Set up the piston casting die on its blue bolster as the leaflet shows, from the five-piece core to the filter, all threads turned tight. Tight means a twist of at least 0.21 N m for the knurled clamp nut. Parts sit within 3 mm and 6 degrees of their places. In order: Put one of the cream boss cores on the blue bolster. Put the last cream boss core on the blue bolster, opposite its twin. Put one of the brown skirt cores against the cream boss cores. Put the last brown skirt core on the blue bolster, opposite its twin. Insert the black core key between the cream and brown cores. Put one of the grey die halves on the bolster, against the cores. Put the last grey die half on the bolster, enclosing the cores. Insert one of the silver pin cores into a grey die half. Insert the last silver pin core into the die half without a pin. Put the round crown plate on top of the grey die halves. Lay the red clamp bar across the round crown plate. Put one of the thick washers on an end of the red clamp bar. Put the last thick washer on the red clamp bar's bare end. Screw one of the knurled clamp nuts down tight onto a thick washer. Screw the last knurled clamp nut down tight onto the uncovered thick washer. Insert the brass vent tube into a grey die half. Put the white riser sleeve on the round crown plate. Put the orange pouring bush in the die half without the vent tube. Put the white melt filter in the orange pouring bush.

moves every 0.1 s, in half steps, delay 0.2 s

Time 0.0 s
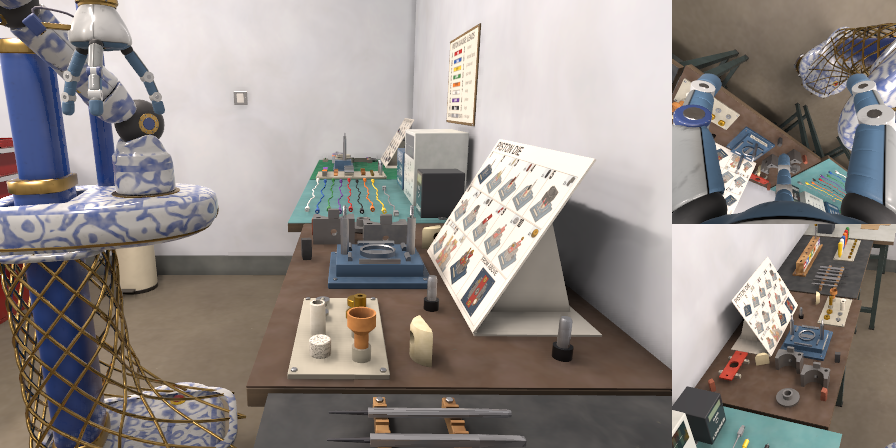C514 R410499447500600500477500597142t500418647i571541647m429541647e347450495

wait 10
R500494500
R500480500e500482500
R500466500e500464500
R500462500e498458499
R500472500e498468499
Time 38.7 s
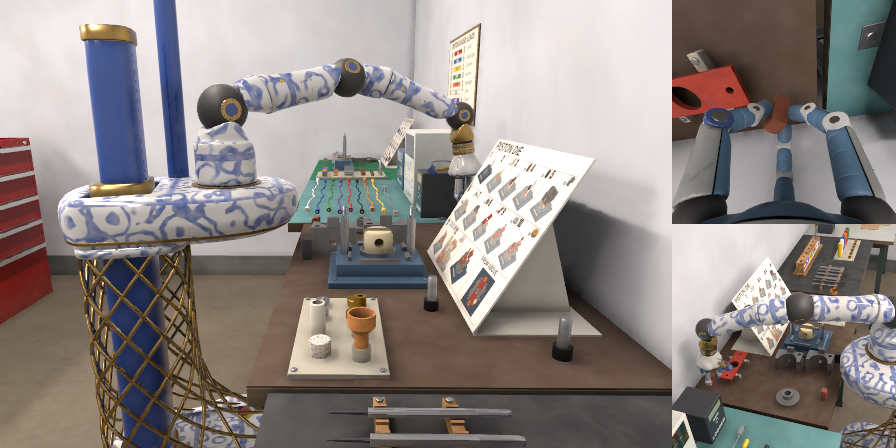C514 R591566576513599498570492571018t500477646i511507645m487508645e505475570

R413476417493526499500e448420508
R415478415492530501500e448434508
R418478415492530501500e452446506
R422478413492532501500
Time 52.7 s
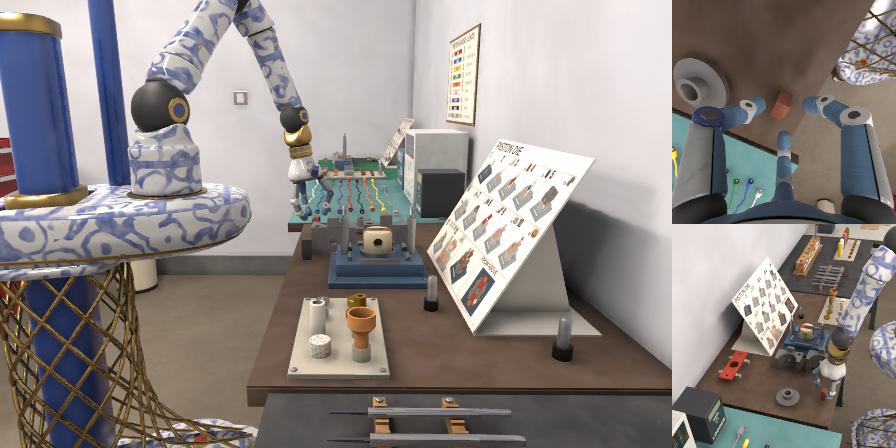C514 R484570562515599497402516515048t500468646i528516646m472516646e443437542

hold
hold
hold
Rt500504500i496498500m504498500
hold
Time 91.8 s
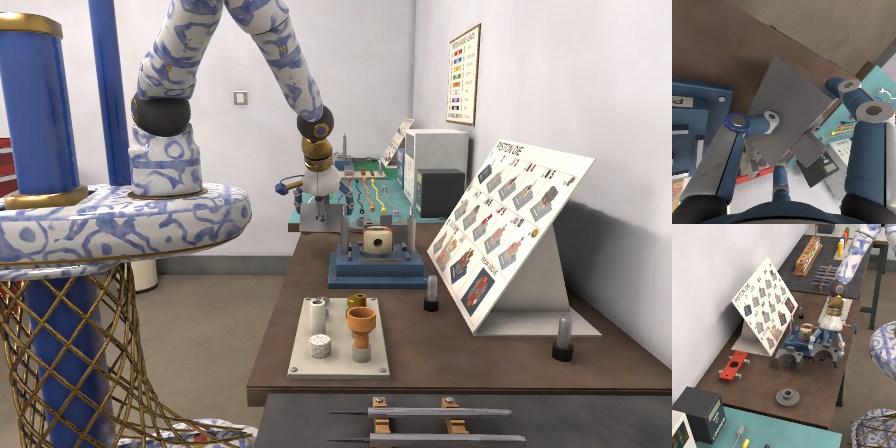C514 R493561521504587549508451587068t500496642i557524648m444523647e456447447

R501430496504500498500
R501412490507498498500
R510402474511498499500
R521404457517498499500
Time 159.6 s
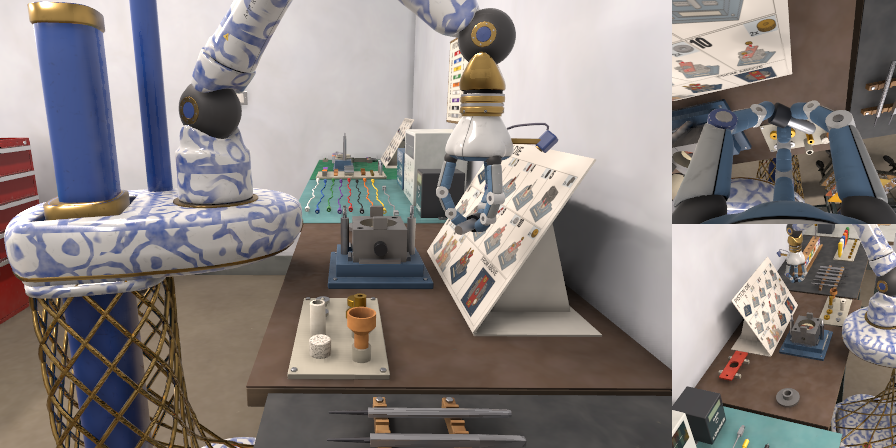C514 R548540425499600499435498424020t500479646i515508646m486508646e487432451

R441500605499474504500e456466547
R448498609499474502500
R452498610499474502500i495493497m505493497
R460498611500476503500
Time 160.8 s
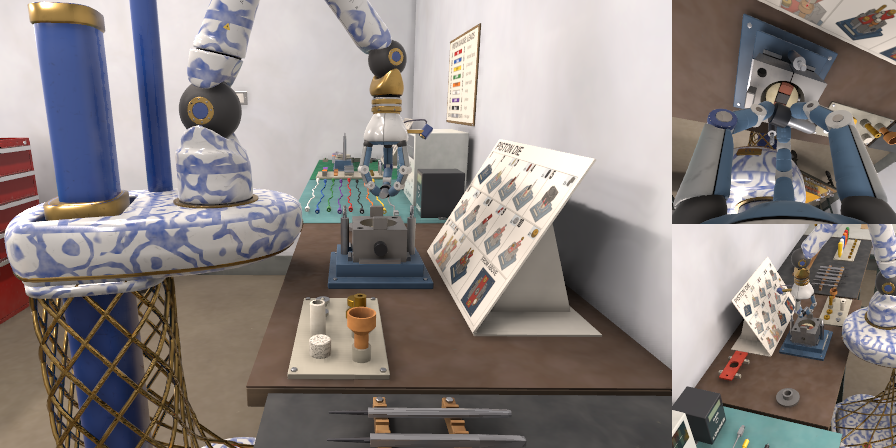C514 R524540494499600491484491402020t500479647i515508646m485508646e472421478

R493534600500484500500e548522531
R492554573500488500500
R496570541500492500500
R498578514501494498500
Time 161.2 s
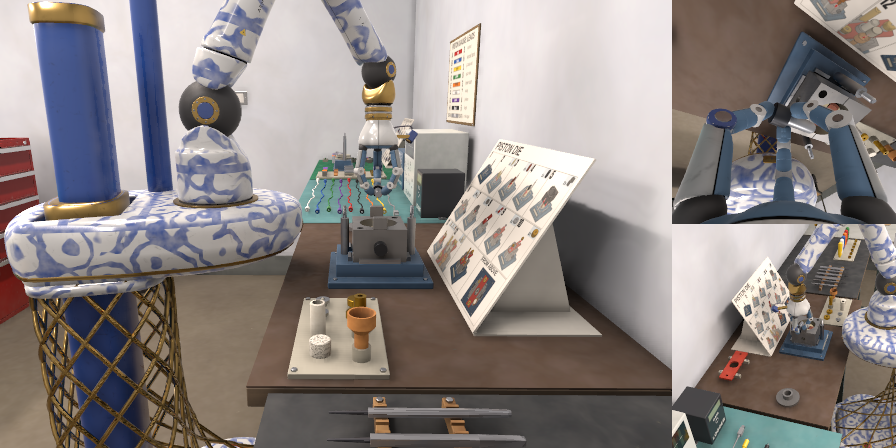C514 R523547514499600490496490401020t500479646i515508646m486508646e481426484

R500576500
R499556486
R498532475
R500512479
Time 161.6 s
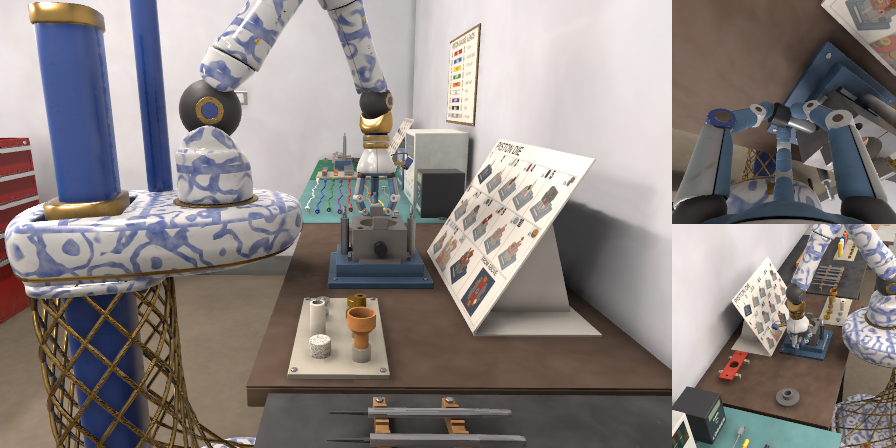C514 R523562515500600491499491400020t500479646i515508646m486508646e491432489

hold
R500498497
hold
hold
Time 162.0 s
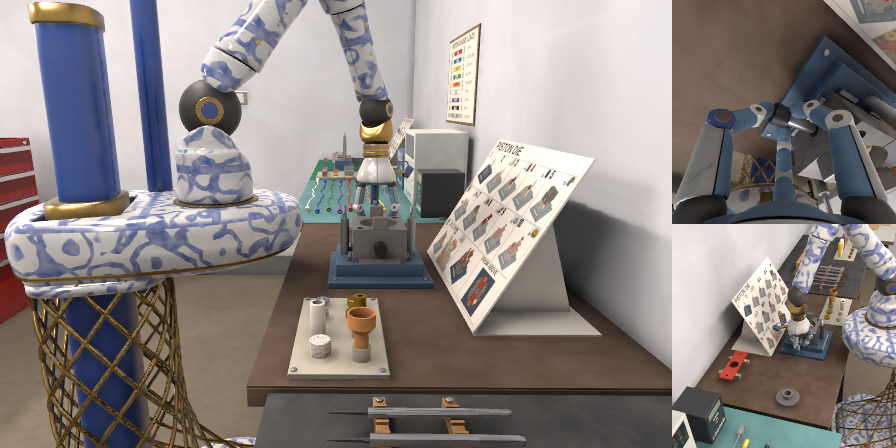C514 R523564513500600491499491400020t500479646i515508646m486508646e492433489

R497500497
R494502495500502503500
R497502492
R499500492
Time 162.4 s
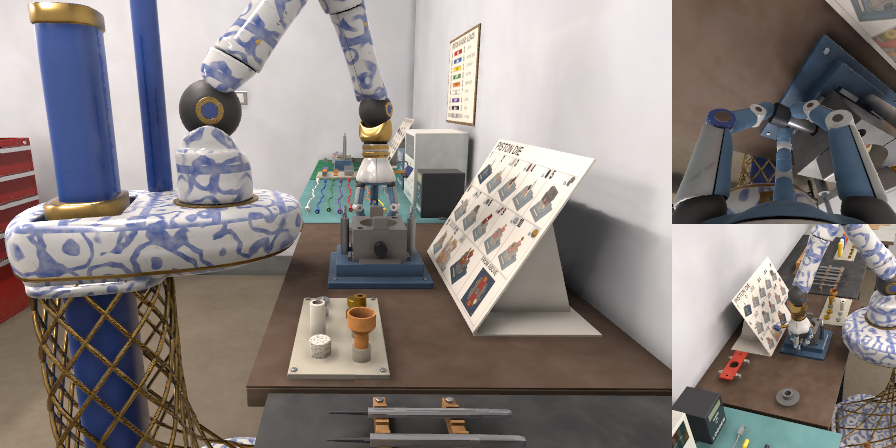C514 R522564512500600491498491400020t500479646i515508646m486508646e492433489

R499498492
R498498490
R499498489
R501500490
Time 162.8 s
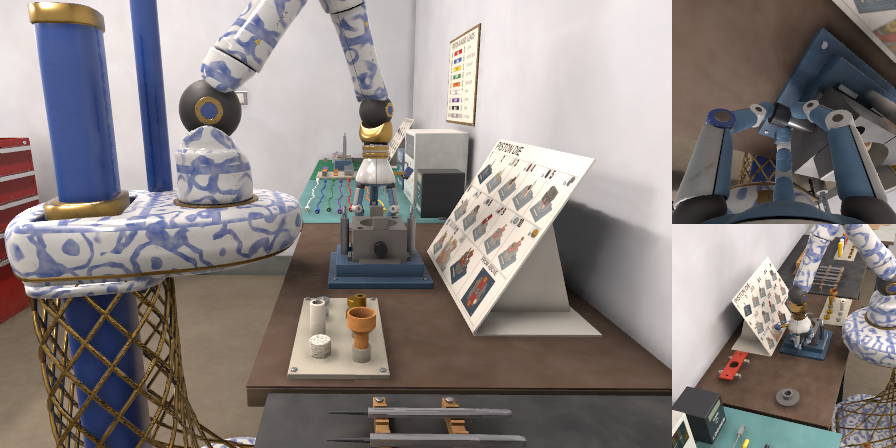C514 R522564510499600491498491400020t500479646i515508646m486508646e492432488

R501500490
R499500492
R500498494
R500498497
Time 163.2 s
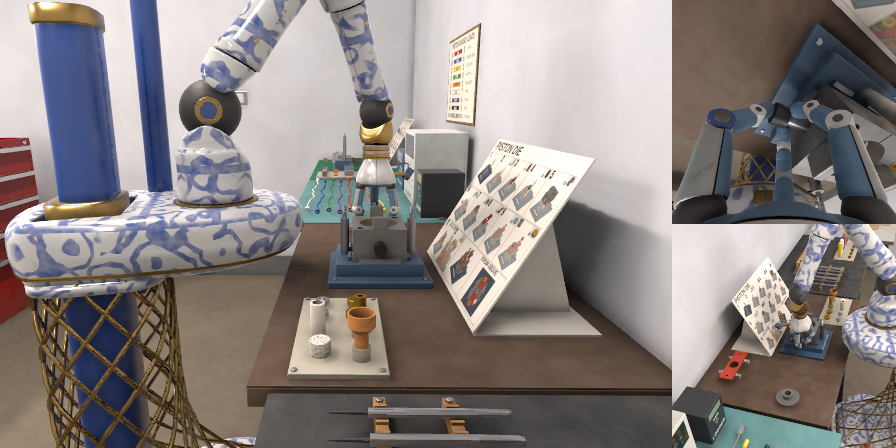C514 R522564508499600491498491400020t500479646i515508646m486508646e492432487

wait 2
Rt500506498i498497499m502496499
Rt500499500i499500500m501500500
Ri501500500m499500500
Rt500499500i502501500m499501500
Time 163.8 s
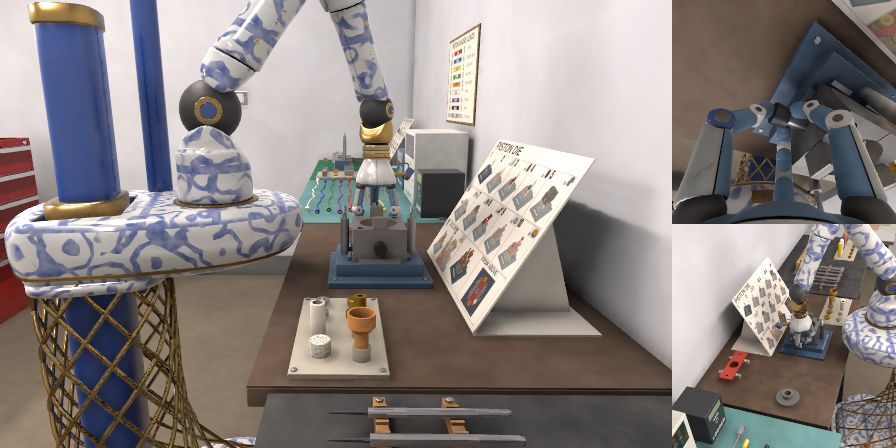C514 R522564508499600491498491400021t500479646i515508646m485508646e492432487

Rt500499500i502501500m498501500
Rt500498500i503501500m498501500
Ri502501500
Ri502501500m497501500
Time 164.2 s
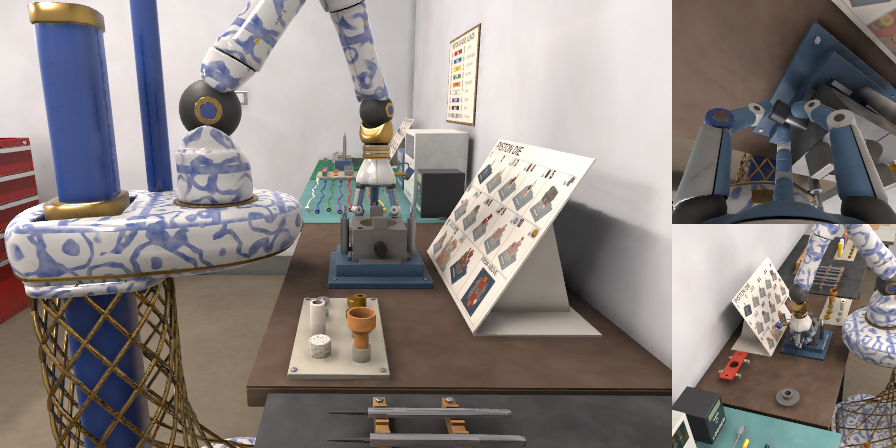C514 R522564508499600491498491400026t500476647i518509646m483509647e492432487

Rt500501500i502502500m496502500
Ri502502500
R500500506
R500502516m499501500
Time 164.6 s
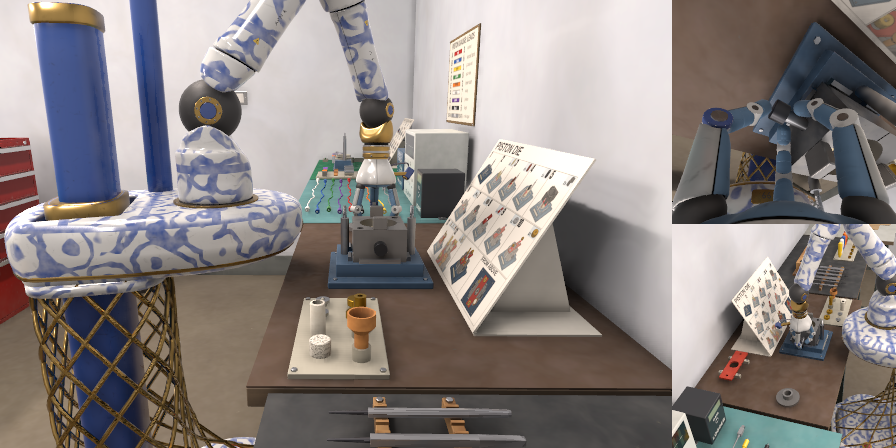C514 R522564508499600491498491400030t500476647i520511646m480511647e491432487

R500504527494500500500
R503504537484500500500
R503502540479500497500t500499500e507518553
R500502534480500499500
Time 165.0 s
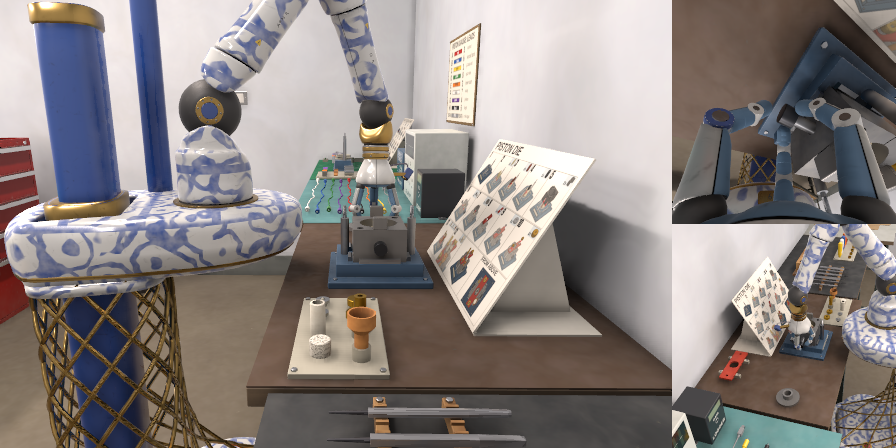C514 R522564513499599486498486401032t500476647i521512646m479512647e493434492

R500502521486500498500
hold
R500500503
hold
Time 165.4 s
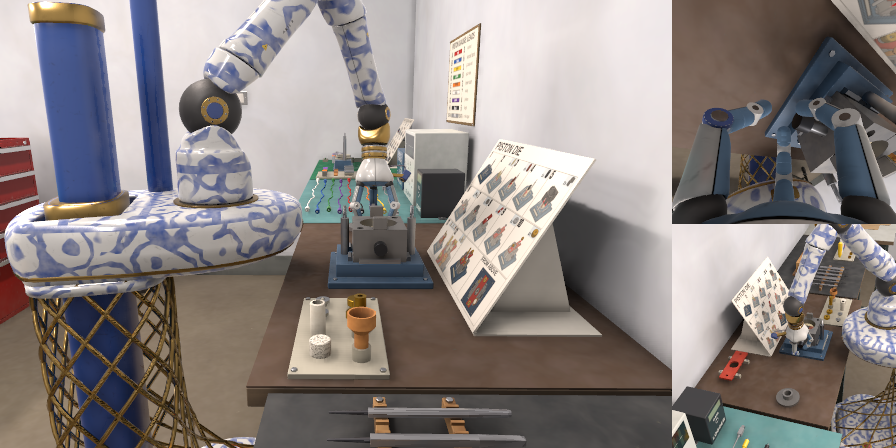C514 R522565517500597476498476403032t500475647i521512646m479512647e494437499

hold
hold
hold
R501500498
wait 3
Rt500505500i496498500m504498500
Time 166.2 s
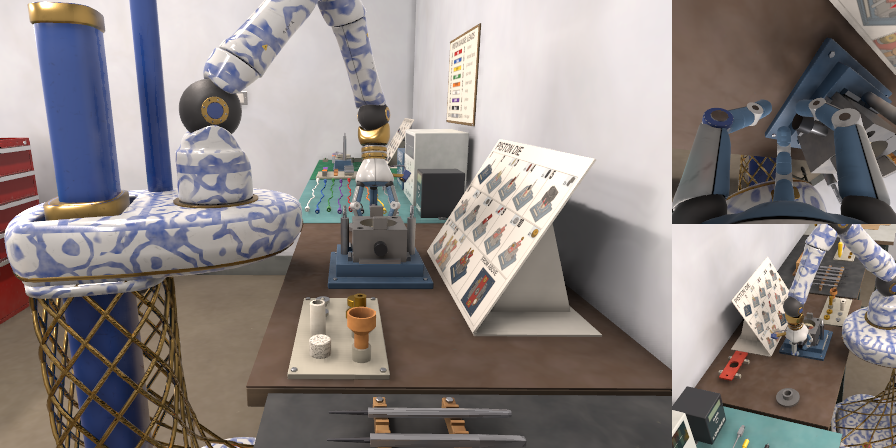C514 R523565517500597476498476403032t500475647i521512646m479512647e494437499

hold
Rt500505500m504498500
Rt500505500i496498500m504497500
Rt500505500i496498500m504497500
Rt500505500i496498500m504497500
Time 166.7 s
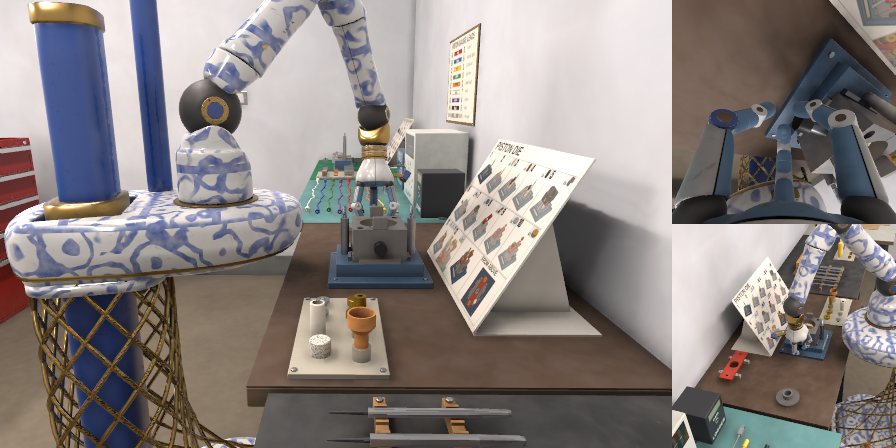C514 R523565517500597476498476403022t500481647i517510646m483510647e494437499

Rt500505500i496498500m505498500
Rt500505500i496498500m505498500
Rt500505500i496498500m505498500
Rt500505500i496497500m505497500
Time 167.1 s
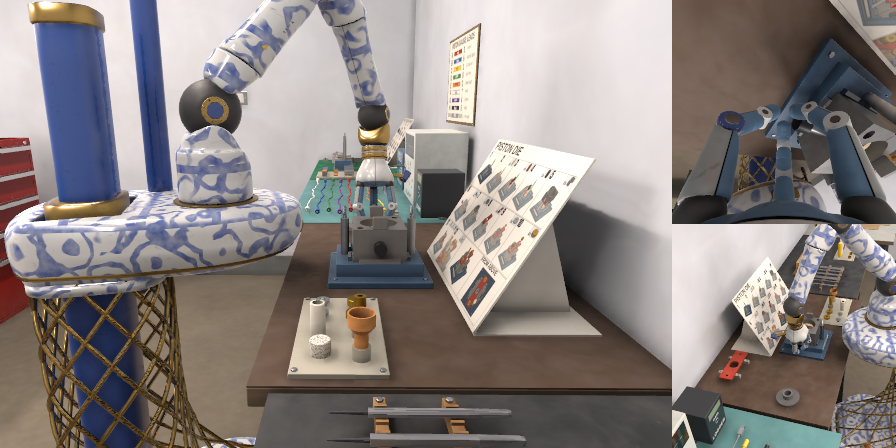C514 R523565517500597476498476403010t500488647i512507647m489507647e494437499

Rt500505500i496497500m505497500
Rt500505500i496497500m505497500
Ri495497500
Rt500502499i498499499m503498498
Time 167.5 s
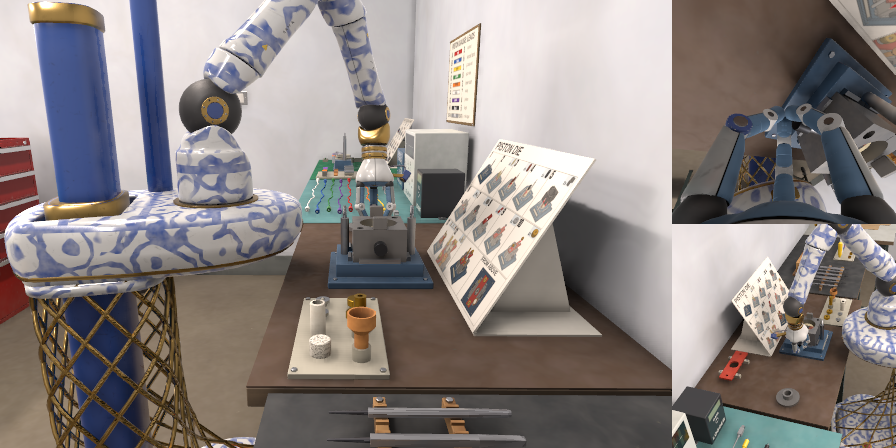C514 R523565517500597476498476403001t500493647i508505647m493505648e494437499

Rt500506497i494497497m507495496
Ri494497496
R500500497m507495496
R498500493500500503500
R499498489
R499496489
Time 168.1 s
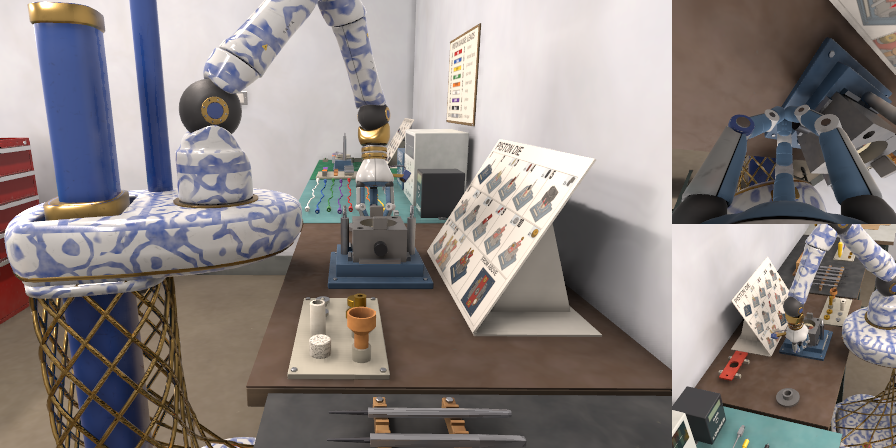C514 R522565517499597476498476403000t500494647i507504647m494504648e494437499

R499496489
R499496489
R501494487m507497496
R501494487t500505497
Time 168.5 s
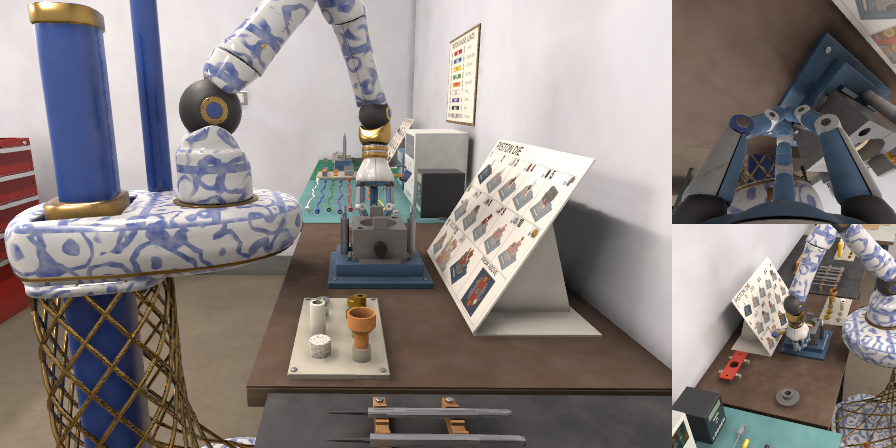C514 R522564515499597476498476403000t500493647i507504647m494503648e493436497

R501496487
R499498489m506497496
R499500489m506497497
R501500487
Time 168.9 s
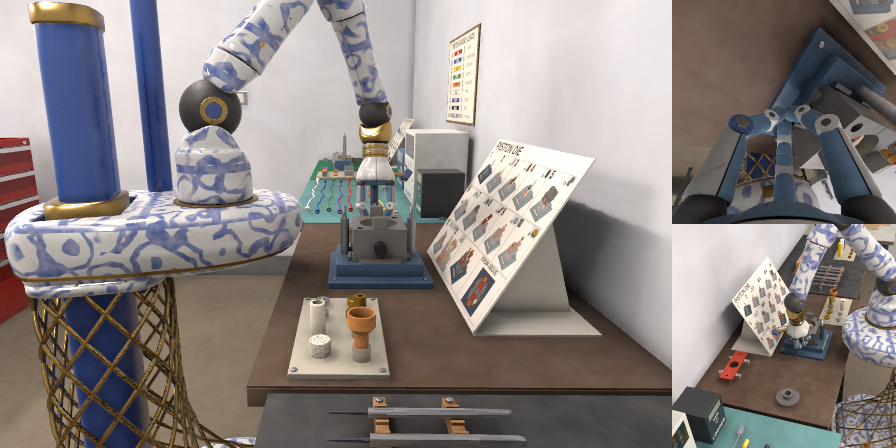C514 R522563512499597476498476403000t500493647i507504647m494504647e493435496

R501500487t500504498
R499500486
R501500487
R501500487m506497497
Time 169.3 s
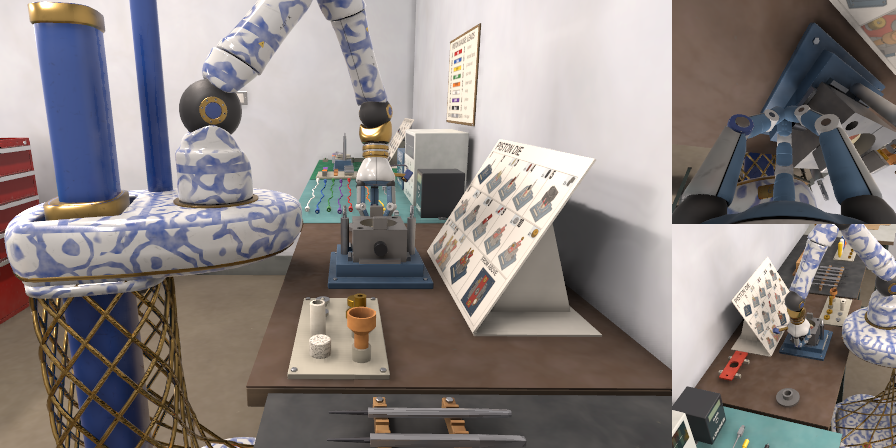C514 R522564510499597476498476403000t500493647i507504647m494504648e492434495

R499500489
R498498490
R499500492m505499497
hold
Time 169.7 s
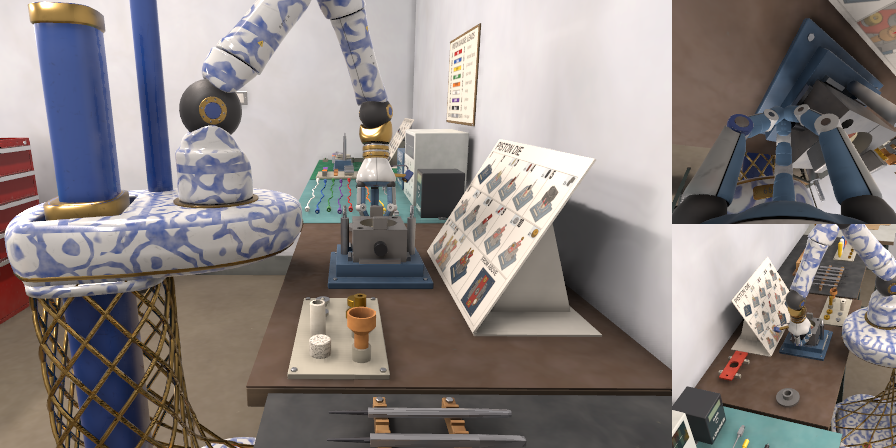C514 R522563508499597476498476403000t500492647i507503647m494503647e492434494

Rt500505497i495499498
hold
R499496507t500501498i498501499m503502499
R499488526t500490500i508507501m492508501
R497488556503496500500t500478500i518512500m480514500
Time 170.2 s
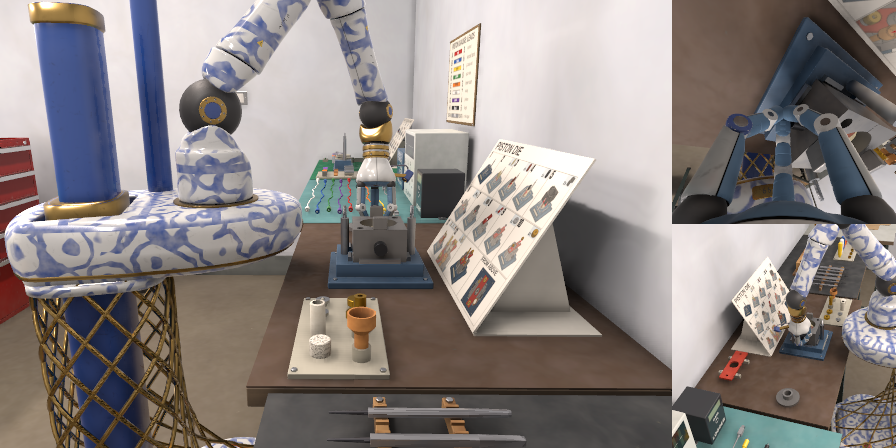C514 R522563508499597476498476403000t500492647i507503647m494503647e492434494

R496494587506492500500t500474500i521513500m477514500
R493500608510484501500i516509500e509516532
R492500615513476501500t500492500m491504500e510518528
R491500617517472502500t500499500
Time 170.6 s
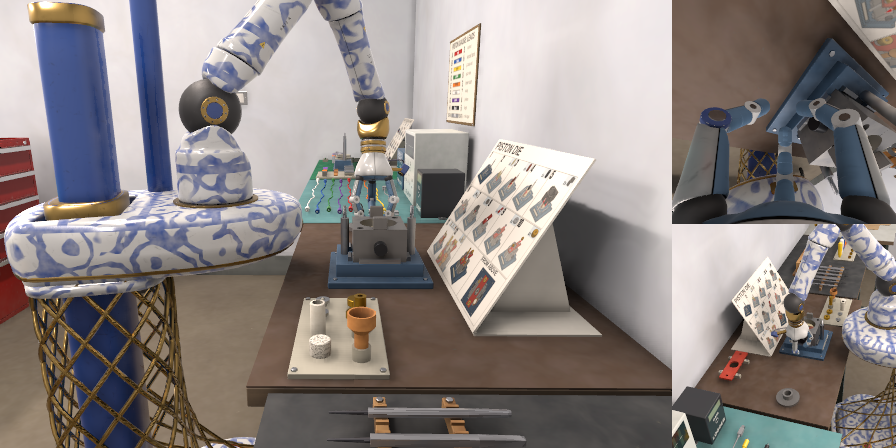C514 R522562524500598479504479402047t500467647i526515647m473517647e492436499

R493500618519470503500m499499500
R493502618519470503500
R493502618517470504500m501499500
R494502611517474504500e523536528
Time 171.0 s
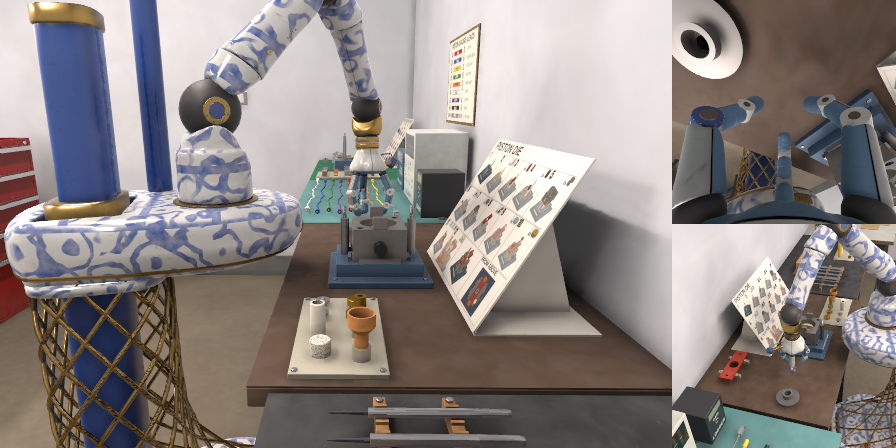C514 R520562549501600491525491404052t500466647i529517647m470518647e495441506

R497504595513482503500t500501500e522536527
R498514567509488502500
R497528537
R500528516
